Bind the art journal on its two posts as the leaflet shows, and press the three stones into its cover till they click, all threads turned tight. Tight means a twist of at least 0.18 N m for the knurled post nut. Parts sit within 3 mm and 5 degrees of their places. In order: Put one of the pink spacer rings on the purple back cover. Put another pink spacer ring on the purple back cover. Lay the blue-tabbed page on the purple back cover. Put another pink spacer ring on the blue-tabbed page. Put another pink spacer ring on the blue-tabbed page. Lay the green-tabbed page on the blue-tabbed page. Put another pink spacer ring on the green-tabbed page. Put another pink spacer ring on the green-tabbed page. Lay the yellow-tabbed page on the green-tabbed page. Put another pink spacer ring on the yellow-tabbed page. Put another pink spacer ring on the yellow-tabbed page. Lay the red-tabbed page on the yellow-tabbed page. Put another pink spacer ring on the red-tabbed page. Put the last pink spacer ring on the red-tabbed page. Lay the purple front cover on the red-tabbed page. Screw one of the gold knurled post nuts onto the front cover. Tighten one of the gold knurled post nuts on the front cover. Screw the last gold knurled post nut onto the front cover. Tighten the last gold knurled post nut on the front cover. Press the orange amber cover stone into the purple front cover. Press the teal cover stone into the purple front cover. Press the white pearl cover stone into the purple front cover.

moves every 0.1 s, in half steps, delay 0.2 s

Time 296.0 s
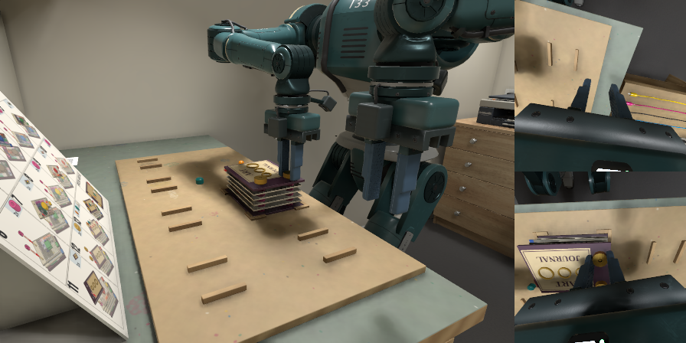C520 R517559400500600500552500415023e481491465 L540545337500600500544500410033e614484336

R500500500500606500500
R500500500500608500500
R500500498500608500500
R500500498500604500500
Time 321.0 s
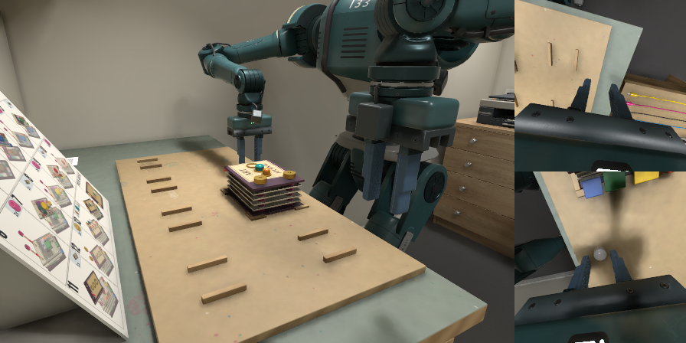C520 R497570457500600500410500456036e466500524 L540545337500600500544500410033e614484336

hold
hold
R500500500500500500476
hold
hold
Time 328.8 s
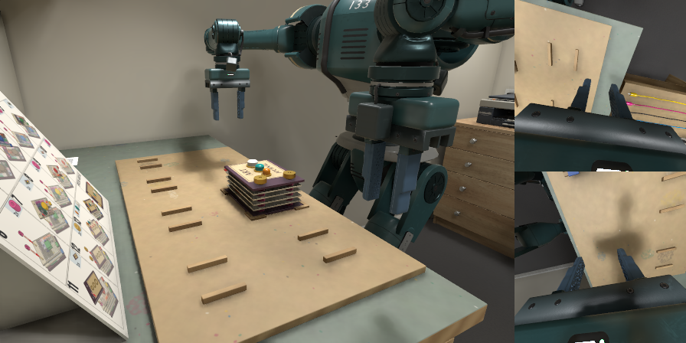C520 R482540467500600500410500457060e468485540 L540545337500600500544500410033e615484336

done
